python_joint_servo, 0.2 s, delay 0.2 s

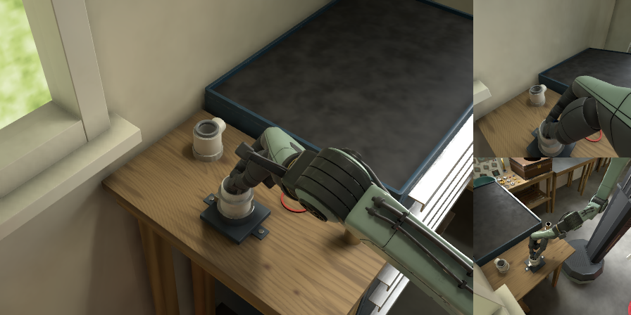R joints -44 6 107 -30 -72 86, 560 344 104, 33 49 -81, 85 -53 2, 0, tips 20 47 149, 22 66 151, 8 52 90, -13 48 80. Torso joints 783. Camera 13 497 723, 68 -19 -71, -25 -97 2
arm.servo_j([-0.767, 0.098, 1.876, -0.530, -1.251, 1.509])
arm.gripper.move(0.000)
arm.move_thumb(0.020, 0.047, 0.149)
arm.move_index(0.022, 0.066, 0.151)
arm.move_middle(0.008, 0.052, 0.090)
arm.move_ring(-0.013, 0.048, 0.080)
torso.move(0.783)

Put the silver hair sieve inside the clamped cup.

arm.servo_j([-0.774, 0.098, 1.876, -0.537, -1.254, 1.514])
arm.gripper.move(0.070)
arm.move_thumb(0.018, -0.002, 0.150)
arm.move_index(0.020, 0.124, 0.149)
arm.move_ring(-0.013, 0.048, 0.079)
